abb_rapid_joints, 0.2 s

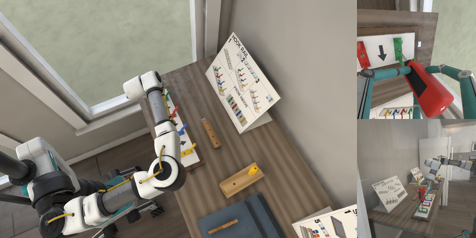R joints 108 15 -95 92 -96 59 -149, 588 197 176, 37 41 -84, 54 64 55, 39, tips 0 -20 198, 21 16 198, -27 16 199. Torso joints 278. Base. Camera 429 -459 1176, 15 40 -90, 85 -51 -9
MoveAbsJ [108.2,15.1,-94.8,91.7,-95.5,59.4,-148.7], vmax, fine, tool0;
g_MoveTo 38.9;
Set_thumb [0.0,-20.4,197.9];
Set_index [21.0,15.8,198.3];
Set_middle [-26.6,15.6,199.1];
Set_torso [277.9];
Set_base [0.0,0.0,0.0];

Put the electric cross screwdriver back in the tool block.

MoveAbsJ [108.3,15.3,-94.5,91.7,-95.4,59.3,-148.8], vmax, fine, tool0;
g_MoveTo 23.8;
Set_thumb [1.0,0.0,191.1];
Set_index [-35.8,-4.0,169.2];
Set_middle [33.1,-6.6,169.1];
Set_base [0.0,0.1,0.0];
